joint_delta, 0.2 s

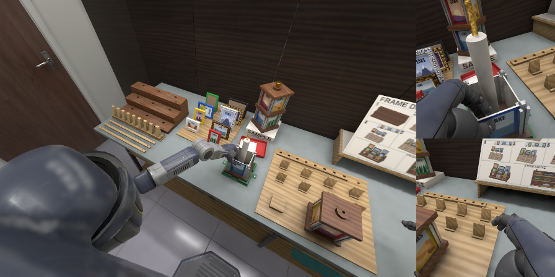R joints 69 58 -66 32 106 -71 -44, 503 -484 145, -2 58 -81, 100 3 0, 96, tips 15 -31 112, 21 124 112, 4 125 113, -13 125 109, -29 121 88. L joints 63 34 -88 86 39 -41 30, 539 142 122, 6 -44 -89, -100 -3 -5, 0, tips 16 -40 124, 24 -53 126, 6 -53 125, -11 -43 56, -22 -42 51. Torso joints 720. Base. Head 30 48. Camera 101 38 779, 57 33 -75, 50 -87 0

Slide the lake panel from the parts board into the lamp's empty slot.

Rt500500500i500501500m500500500r500500500l500499500 L502496497494500507495500t502486495i497508497m500507496r501501500l501501501 B500500500
